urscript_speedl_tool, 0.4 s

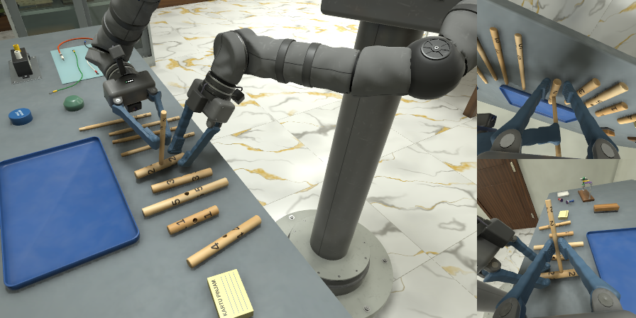R -148 424 567, 54 35 -77, -82 0 -57, 8. L -119 498 611, -48 85 -20, 60 16 -79, 27. Camera 526, 1 64 77, 100 -1 0

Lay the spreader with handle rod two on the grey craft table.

speedl(in_tool([0.027, 0.001, -0.014, 0.02, -0.02, 0.01]), a=5) # right
rq_move(255) # right
speedl(in_tool([0.011, 0.012, -0.079, -0.01, 0.09, 0.05]), a=5) # left
rq_move(199) # left
